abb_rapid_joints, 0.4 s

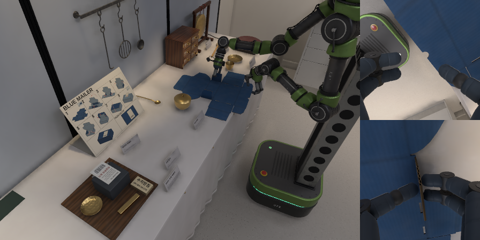R joints -5 30 60 34 -84 92, 651 -124 42, 5 -10 -99, 0 -99 10, 4, tips 0 -11 129, 12 10 130, -12 11 131. L joints -30 -17 124 8 -61 170, 385 24 102, 9 -8 -99, 76 -64 12, 47, tips 0 33 129, 12 -31 131, -12 -32 131. Torso joints 618. Base. Camera 263 1371 1006, 30 -68 -67, -91 -41 1
T_ROB_R: MoveAbsJ [-5.1,29.6,60.0,33.8,-84.4,92.1], vmax, fine, tool0;
T_ROB_R: g_MoveTo 3.9;
T_ROB_R: Set_thumb [0.0,-10.6,129.3];
T_ROB_R: Set_index [11.5,10.2,130.5];
T_ROB_R: Set_middle [-11.5,10.6,130.5];
T_ROB_L: MoveAbsJ [-30.3,-17.1,124.4,8.1,-60.8,169.5], vmax, fine, tool0;
T_ROB_L: g_MoveTo 47.3;
T_ROB_L: Set_thumb [0.0,32.8,129.3];
T_ROB_L: Set_index [11.5,-31.4,130.7];
T_ROB_L: Set_middle [-11.5,-31.8,130.5];
Set_torso [617.9];
Set_base [0.0,0.0,0.0];

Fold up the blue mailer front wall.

T_ROB_R: MoveAbsJ [-4.9,29.2,64.6,33.7,-88.4,94.0], vmax, fine, tool0;
T_ROB_R: g_MoveTo 62.3;
T_ROB_R: Set_thumb [0.0,-42.8,142.5];
T_ROB_R: Set_index [11.5,42.5,144.6];
T_ROB_R: Set_middle [-11.5,42.9,144.6];
T_ROB_L: g_MoveTo 47.7;
T_ROB_L: Set_thumb [0.0,33.0,129.3];
T_ROB_L: Set_index [11.5,-31.2,130.8];
T_ROB_L: Set_middle [-11.5,-31.9,130.4];
Set_base [0.0,0.1,0.0];
